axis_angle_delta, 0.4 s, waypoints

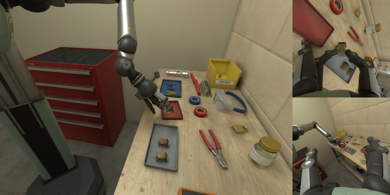R 576 -50 455, -14 99 -7, 97 13 -19, 126, tips 0 -75 145, 23 74 147, 0 74 147, -23 74 147. L 440 564 99, 54 48 -69, 80 -5 60, 16, tips 0 19 145, 23 -85 143, 0 -15 146, -23 -85 143. Camera 800 240 463, -70 45 -55, 54 84 -1

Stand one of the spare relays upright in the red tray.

right position: 0.0 0.0 0.0; rotation: 0.42 -0.85 -0.31 0.1
left position: -1.5 2.6 0.4; rotation: -0.66 -0.43 0.61 43.9; gripper: 0.1; thumb: 0.0 -0.9 -0.3; index: 0.0 -0.5 -0.3; middle: 0.0 1.7 -0.7; ring: 0.0 -0.5 -0.3
